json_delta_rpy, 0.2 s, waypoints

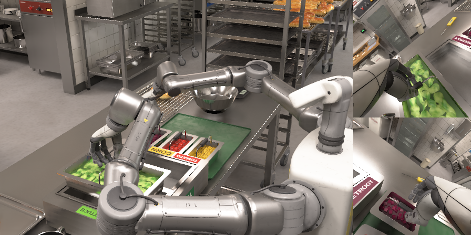R 814 -199 144, -12 0 -99, 99 4 -12, 34, tips 14 25 134, 25 76 136, 7 76 135, -12 76 131. L 645 222 226, -13 0 -99, -99 -7 13, 8, tips 17 -39 135, 26 -64 132, 6 -64 131, -11 -77 131. Base. Camera -146 1050 921, 50 -75 -44, -84 -55 -2

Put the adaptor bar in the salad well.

{"right": {"position": {"x": 0.0, "y": -0.8, "z": -4.9}, "rotation": {"roll": -0.3, "pitch": -0.2, "yaw": -0.5}, "thumb": {"thumb_x": 0.1, "thumb_y": -0.3, "thumb_z": 0.1}, "middle": {"middle_x": 0.0, "middle_y": 0.1, "middle_z": 0.0}, "ring": {"ring_x": 0.0, "ring_y": 0.2, "ring_z": 0.0}}, "left": {"position": {"x": -0.3, "y": -0.7, "z": -1.0}, "rotation": {"roll": -0.1, "pitch": 0.0, "yaw": 0.0}, "grip": 0.00, "thumb": {"thumb_x": 5.0, "thumb_y": -24.7, "thumb_z": -9.4}, "index": {"index_x": -2.2, "index_y": 10.3, "index_z": -4.0}, "middle": {"middle_x": -0.5, "middle_y": 10.6, "middle_z": -5.4}, "ring": {"ring_x": 0.0, "ring_y": 0.1, "ring_z": 0.0}}, "base": {"forward": 0.0, "left": 0.2, "turn_left": 0.0}}
